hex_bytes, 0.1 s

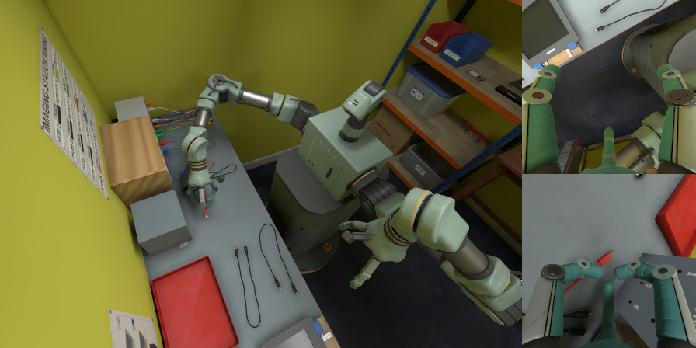R -150 859 435, 11 84 -54, -76 -28 -59, 18, tips 0 -17 133, 14 9 133, -15 8 133. L 316 588 173, 0 100 0, -50 0 87, 142, tips 0 82 147, 71 -41 147, -71 -41 147. Base. Camera 1714, 7 82 56, 100 -9 0

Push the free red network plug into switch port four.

7D87DF889800800800DF3800800800800800800800800800800800800800800800000800800800800800800800800800800800800
